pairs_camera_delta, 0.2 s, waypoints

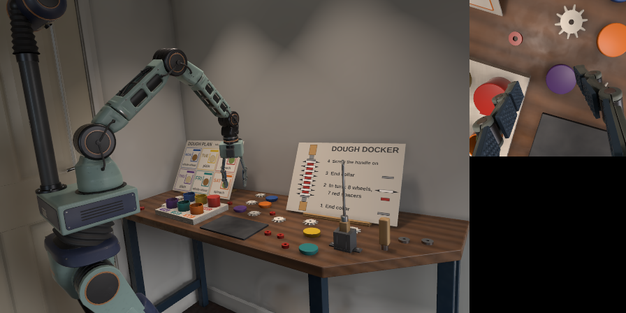R 2 113 1423, 10 96 27, 99 -6 -16, 70. Base. Camera 472, -8 -98 -17

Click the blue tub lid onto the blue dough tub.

position x=+48 y=+6 z=+22 rotation rx=+2.1 ry=+2.6 rz=-0.1 | base forward=+0 left=+0 turn_left=+0.0
